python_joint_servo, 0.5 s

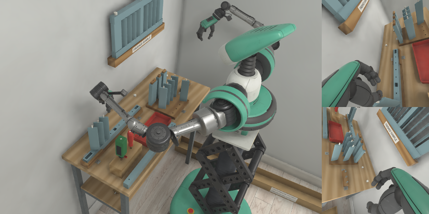R joints 101 97 -84 93 117 -79 -49, 398 -480 319, 0 0 -100, 70 72 0, 37, tips 14 21 124, 24 73 125, 6 74 126, -10 40 66, -22 39 60. L joints 74 58 -60 76 104 -76 -46, 551 308 249, -3 -1 -100, -51 86 1, 16, tips 15 -31 124, 24 -63 125, 7 -63 125, -10 -40 67, -22 -39 60. Torso joints 329. Base. Camera -171 1174 1291, 33 -66 -68, -86 -50 6
right.servo_j([1.760, 1.685, -1.464, 1.621, 2.048, -1.383, -0.849])
right.gripper.move(0.037)
right.move_thumb(0.014, 0.021, 0.124)
right.move_index(0.024, 0.073, 0.125)
right.move_middle(0.006, 0.074, 0.126)
right.move_ring(-0.010, 0.040, 0.066)
right.move_little(-0.022, 0.039, 0.060)
left.servo_j([1.296, 1.014, -1.048, 1.320, 1.813, -1.331, -0.798])
left.gripper.move(0.016)
left.move_thumb(0.015, -0.031, 0.124)
left.move_index(0.024, -0.063, 0.125)
left.move_middle(0.007, -0.063, 0.125)
left.move_ring(-0.010, -0.040, 0.067)
left.move_little(-0.022, -0.039, 0.060)
torso.move(0.329)
base.move(0.000, 0.000, 0.000)

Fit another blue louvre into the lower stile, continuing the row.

right.gripper.move(0.038)
right.move_little(-0.021, 0.039, 0.060)
left.servo_j([1.291, 0.998, -1.067, 1.672, 1.721, -1.245, -0.469])
left.move_middle(0.006, -0.063, 0.125)
left.move_little(-0.021, -0.039, 0.060)
